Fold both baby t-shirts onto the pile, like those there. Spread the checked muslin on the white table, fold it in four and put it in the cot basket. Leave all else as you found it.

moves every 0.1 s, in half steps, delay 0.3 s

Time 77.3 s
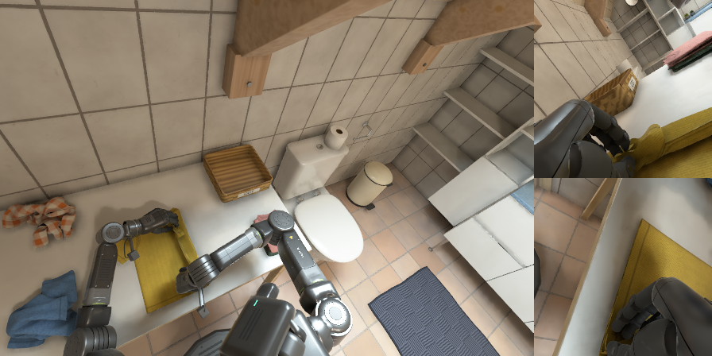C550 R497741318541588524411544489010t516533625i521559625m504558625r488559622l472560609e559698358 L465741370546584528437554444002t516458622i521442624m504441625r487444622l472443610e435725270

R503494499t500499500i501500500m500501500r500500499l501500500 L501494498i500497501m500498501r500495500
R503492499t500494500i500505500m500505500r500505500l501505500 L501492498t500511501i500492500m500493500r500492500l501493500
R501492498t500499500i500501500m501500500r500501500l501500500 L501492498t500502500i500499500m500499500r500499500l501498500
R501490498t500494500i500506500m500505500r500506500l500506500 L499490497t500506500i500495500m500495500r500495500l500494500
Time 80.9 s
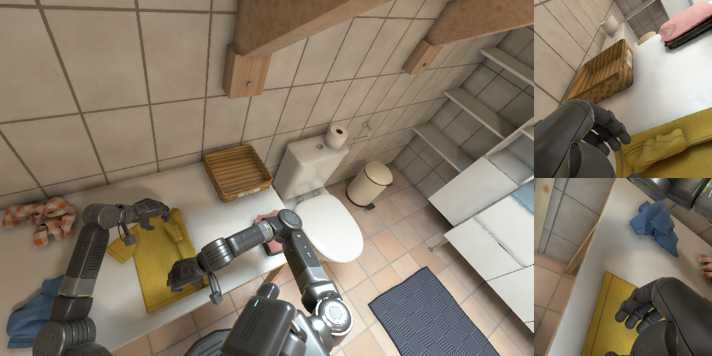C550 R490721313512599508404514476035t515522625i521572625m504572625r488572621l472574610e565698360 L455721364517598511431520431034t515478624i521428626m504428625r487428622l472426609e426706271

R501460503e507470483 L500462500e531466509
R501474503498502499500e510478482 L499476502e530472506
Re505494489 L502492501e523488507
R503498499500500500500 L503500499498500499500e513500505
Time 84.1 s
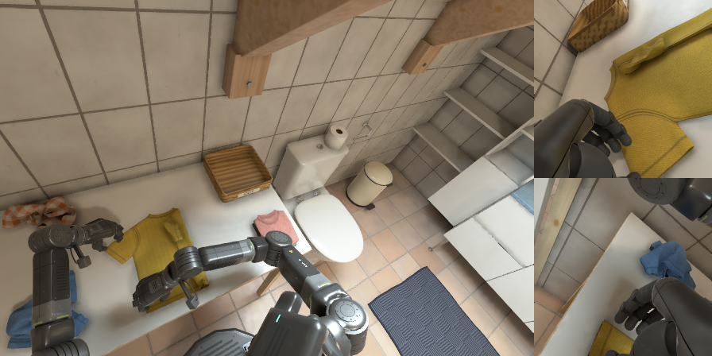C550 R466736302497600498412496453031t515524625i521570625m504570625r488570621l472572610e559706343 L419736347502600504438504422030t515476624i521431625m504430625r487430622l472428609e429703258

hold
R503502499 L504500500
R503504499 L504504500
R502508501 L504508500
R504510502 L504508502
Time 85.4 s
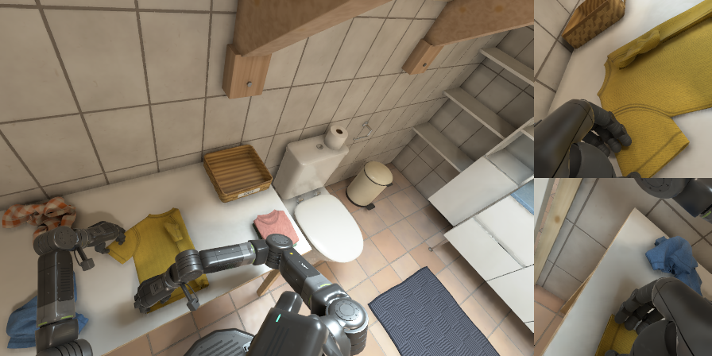C550 R466742302496600498412495454031t515524625i521570625m504570625r488570621l472572610e560709342 L420742347502600504438504422030t515476624i521431625m504430625r487430622l472428609e430705258

R502502501
hold
Rt500500499
Lt501499500
R503502499t500502500i500498500m500498500r500498500l500498500 Lt501498500i500501500m500502500r500502500l500502500
Rt500504500m500499500r500494500l500494500 L504500502t501497500i500502500m500501500r500506500l500506500
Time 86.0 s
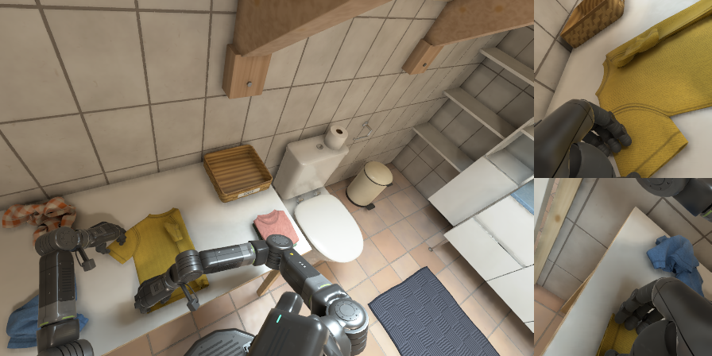C550 R466743302496600498412496453031t515524624i521570625m504570625r488570621l472572610e561709342 L420743347502600503438504422030t514476624i521431625m504430625r487430622l472428609e430705258

R504502500t500508499i500496499m500498499 Lt501492499i500505499m500502500r500506500
R506502502499500502500t501512497i500494498m500497499 L504500502t501488497i500507498m500503499r500505500l501505500
Rr500498500l500498500 L504500502r500503500
R506500500 L506500502t500493498i500504499m500503499r500503500l500502500
R506498500499500502500t500503500m500499500r500498500 L506498502t500497500l500502500
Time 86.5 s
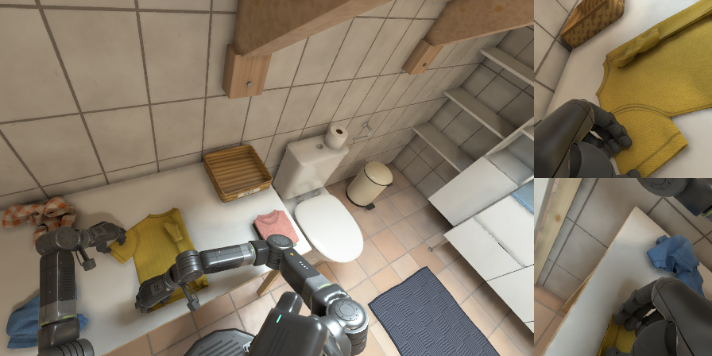C550 R467743302496600498412495454021t515530623i521565624m504568625r488565621l472566610e561709342 L420743347502600503438504422020t516470623i521436625m504433625r487436622l472434609e431705259

Ri500499500m500499500l500499500
R506498502499500502500t500502500i500498500l500498500 L504496502t500498500i500502500m500501500r500501500l500502500
R506498502499500502500m500498500r500498500 L506498502501500498500m500502500r500502500l500502500
R506498500t500502500i500498500l500498500 L506498502503500499500i500502500
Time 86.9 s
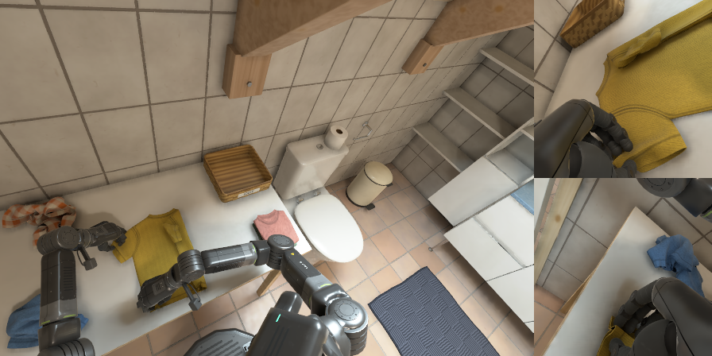C550 R467743303495600498412494454012t516537622i521563624m504566624r488563621l472565610e562710342 L421743348502600503438504422011t516463622i521439624m504435624r487439622l472436609e431705259

R506498500499500502500m500498500r500498500 L504498502503500499500t500498500m500502500r500502500l500502500
R506498500498500504500t500502500i500498500l500499500 L504498502i500502500
R506498502m500498500r500498500l500498500 L504498502501500498500t500498500m500502500r500501500
R506498500498500504500t500502500i500498500 L506498502503500499500t500498499i500502500r500502500l500501500
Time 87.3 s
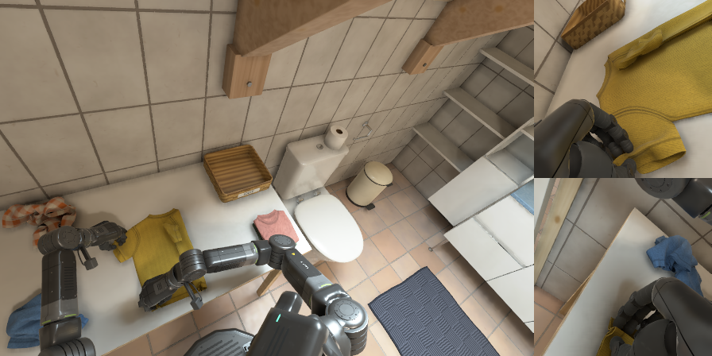C550 R468743303494600497412493454009t516539622i521561624m504564624r488561621l472563610e563710342 L421743349503600504438505422008t516462622i521441624m504437624r487440622l472438609e431705259

R504498500498500504500m500498500r500498500 L504498502503500499500t500498499i500502500m500502500l500502500
R506498500498500504500t500502500i500498500l501499500 L504498502503500499500t500498500
R506498502498500504500i500498500m500498500r500498500l501498500 L504496502t500498500r500501500
R506500502t500502500i500497500m500498500 L504498502503500499500m500501500
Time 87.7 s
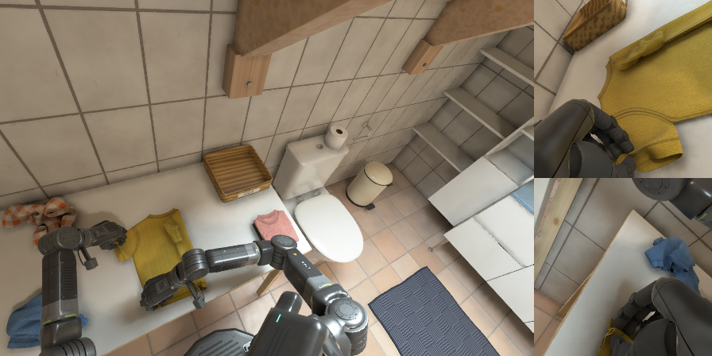C550 R468743303492600496412491454005t516540622i521559624m504562624r488559621l472561610e565711342 L422743349504600506438507422004t516460621i521443624m504439624r487442622l472440609e431706259

R504498502499500502500m500498500r500498500l500498500 Lt500497500i500502500m500502500r500502500l500501500
Rt500503499i499497499r500498500 L503498499
Ri499496499m500498500r500498500l500498500 Lt500497499i499503499l500502500
Rt500504499 Lt500496499i499504499m500503500r500502500l500502500
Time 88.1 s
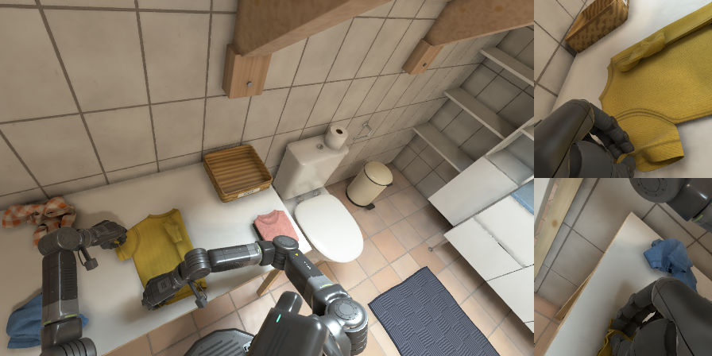C550 R469743304490599495412489454002t516542622i521558624m504560624r488557621l473559610e567712342 L422743350505600507438509422002t516459622i521444624m504440624r487443622l472441609e432706259

hold
Rm500498500r500499500l500499500
Ri500496499r500498500 Lt500495499i500504499m500503499r500501500l500501500
Rt501505499i500495499l500499500 Lr500501500l500502500
Rm500498499 Li500505499
Rr500499500l500499500 Lt500494498m500503499r500501500
R503500499t500506498i500494498m500497499r500498500l500498500 Li500506498r500501500
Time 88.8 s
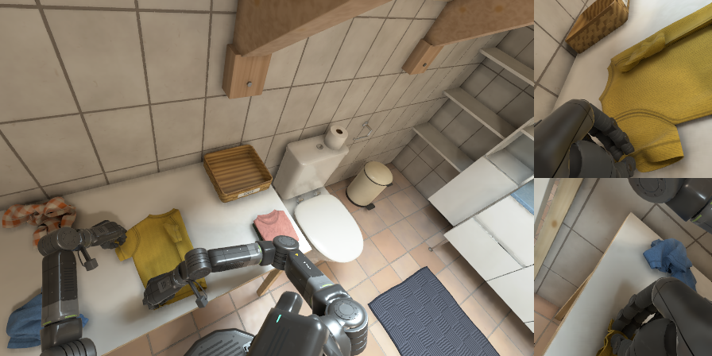C550 R469743304490599495412488454001t515542622i521557625m504558625r488555622l473557610e567712342 L422743350505600507438509422001t516459623i520444625m504442625r487447622l472444609e432706259

Lr500502500l501501500
R503498499499500502500 L504492500
R503496499 L506486502499500502500
R503494499497500503500 L507480503
R504490500 L509478504498502504500
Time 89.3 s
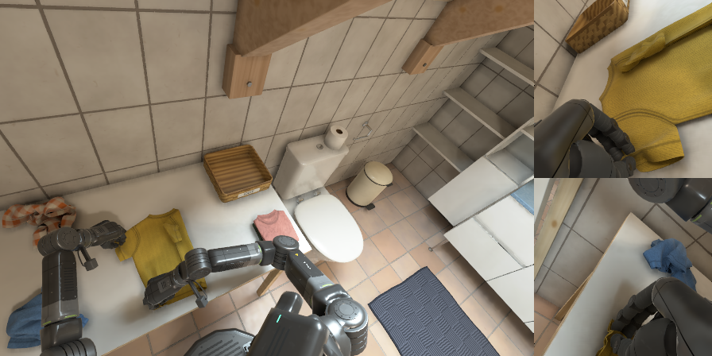C550 R469743304490599495412488454000t516542623i521557625m504557625r488553622l472555610e567712342 L422743350505600507438509422000t516459623i521444625m504444624r487448622l472446609e431706259

R504490500498500504500 L512478503
R504490500498500504500 L513478505498502504500
R504492500498500504500 L513478505497502503500
R504492502498500504500 L515476506497502503500
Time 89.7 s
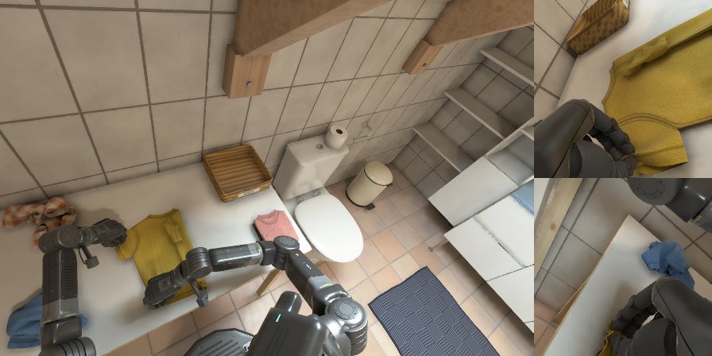C550 R469742304488599493412486454000t515542623i521557625m504556625r488552622l472554610e568712343 L423739350503600506437507423000t516459623i521445625m504445624r487449622l473447609e431705260

R506492502498500504500 L517476507498502504500
R506490500498500506500 L520476509498502504500
R506490500497500507500 L521476511498502506500
R506492502495500507500 L525478513495502507500
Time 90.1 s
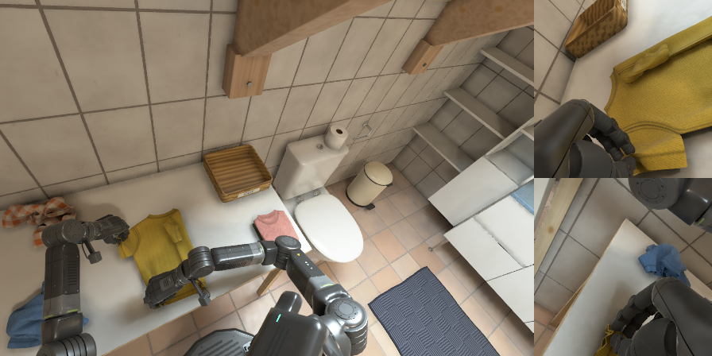C550 R469741304486599493413484454000t515542623i521557625m504556625r488552622l472554610e569712343 L425736351502600505436505423000t516459623i521445625m504445624r487449622l473447609e431703262

R507492503494500508500 L529478514494502508500
R509490504494500510500 L532476516494502510500
R512492503494500510500 L536476517494502510500
R511492505495500511500 L540480519494504510500
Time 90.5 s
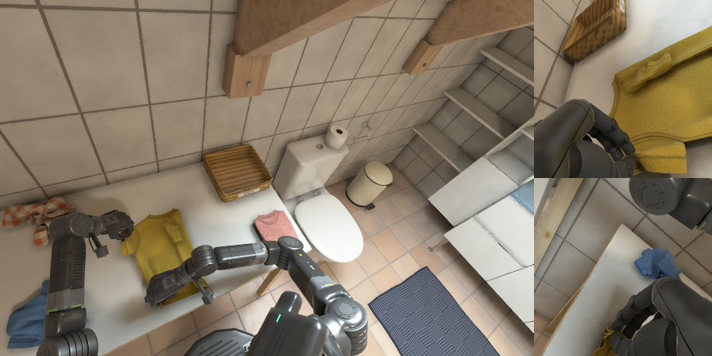C550 R470739304482598490413479455000t515542623i521557625m504556625r488552622l472554610e572713343 L429732354498600503435501424000t516459623i521445625m504445624r487449622l473447609e432701264

R511492505495500511500 L541482521494502510500
R513494505494500510500 L541484521494502510500
R513498505494500510500 L541488521494502510500
R513498505494500510500 L540494519494502510500
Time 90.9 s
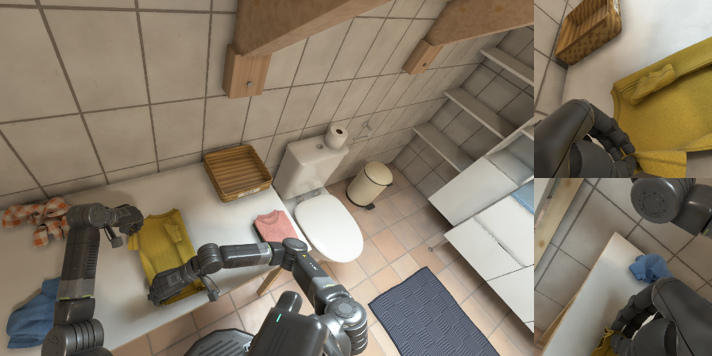C550 R471738305474596486415471456000t515542623i521557625m504556625r488552622l472554610e577715343 L435728357491600498434492425000t516459623i521445625m504445624r487449622l473447609e434699270

R513498505493500512500 L539498521495500511500
R514500504493500512500 L538504518495500511500
R514502504493500512500 L538508518494500510500
R513502505493500512500t501506498 L536512517494500510500
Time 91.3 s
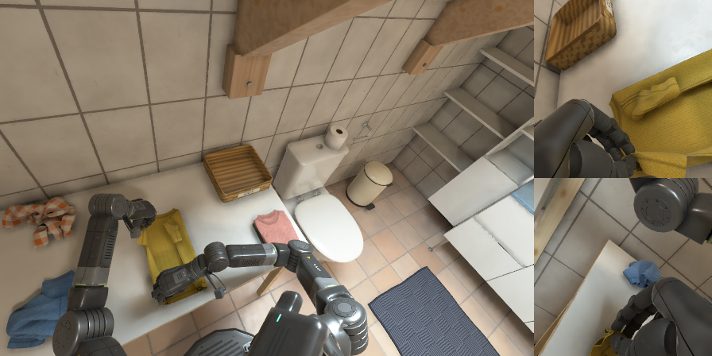C550 R473737306467593482418463457000t515542623i521557625m504556625r488552622l472554610e582717342 L443726362483598493434484427000t516459623i521445625m504445624r487449622l473447609e438696276

R512500507495500513500 L535514519494500508500e522488525
R513502505495500513500 L532514516496500509500
R511502505494500510500 L527512513496500509500
R511502505494500510500 L523514512496500509500
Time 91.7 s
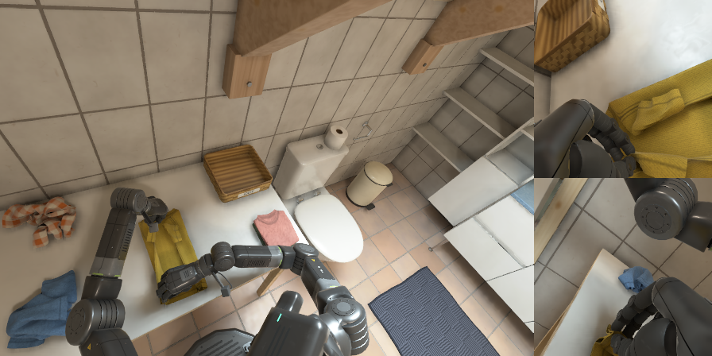C550 R475737307459588477421453459000t515542623i521557625m504556625r488552622l472554610e588719340 L450727366476596489435476428000t516459623i521445625m504445624r487449622l473447609e443694282

R509502504494500508500 L521512511497500507500
R508504501497500507500 L520514509498500506500
R506504500498500506500 L518514508498500506500
R506504500498500506500 L513514505496500505500
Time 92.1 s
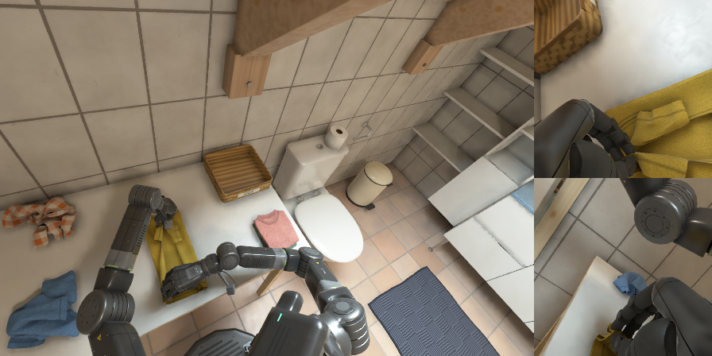C550 R477738309452584473426445462000t515542623i521557625m504556625r488552622l472554610e593722338 L456731369470594485437469429000t516459623i521445625m504445624r487449622l473447609e447693286

R506502502498500506500 L513512505497500503500
R504504500496500505500 L512512503498500504500
R504504500496500505500 L510512502498500504500
R504504500498500506500e506504496 L508510501498500504500
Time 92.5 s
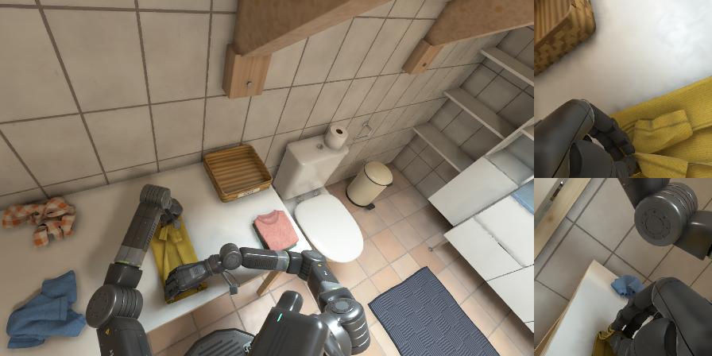C550 R479739309449581471428441463000t515542623i521557625m504556625r488552622l472554610e596723336 L459734371466593483439465429000t516459623i521445625m504445624r487449622l473447609e451693289

L504504502
hold
hold
L501498498
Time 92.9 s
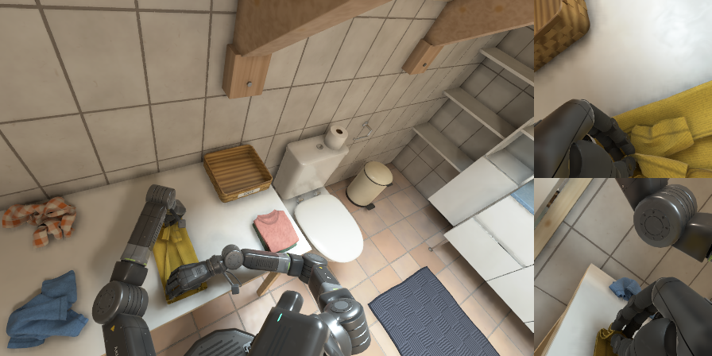C550 R480740310445578469431437464000t515542623i521557625m504556625r488552622l472554610e598725335 L461737372464591481440462430000t516459623i521445625m504445624r487449622l473447609e454693290

hold
hold
R499498497 L499498497
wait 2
R499498497
hold
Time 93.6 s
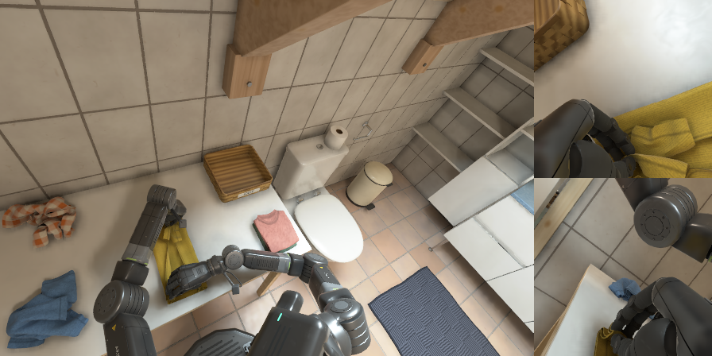C550 R479740310445578469431437464000t515542623i521557625m504556625r488552622l472554610e598725335 L461737372464591481440462430000t516459623i521445625m504445624r487449622l473447609e454693290

L499498497
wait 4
R499496497505500489500
R498496495510500480500 L501498498501500498500
R497494497514500478500t501503499i500496499m500499500r500501500l500501500 L501498498502500496500t500495499
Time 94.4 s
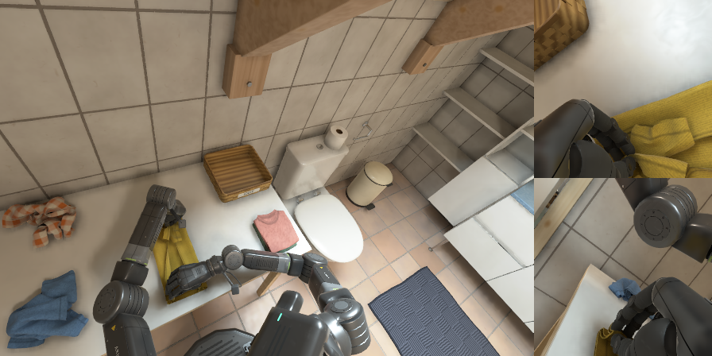C550 R479740310445578469431437464000t515542623i521557625m504556625r488552622l472554610e598725335 L461737372464591481440462430000t516459623i521445625m504445624r487449622l473447609e453693290

R498496495514500478500t500496501i499500500m500502501r500506500l500505500 Lt500496499i500504499m500501500
R497494497514500478500t500492501i500503500m500503500r500508500 L502496496502500496500t500498499i500503499m500500501r500498500l500498500
R497494497513500475500t500492501m500503500l500506500 L502496496503500497500t500503501i500499500m500497501r500494500l499494500
R497494497513500475500t500492501i500505500m500504500r500506500l500506500 L499496497503500497500t499506501i500496500m500496501r500492500l500494500
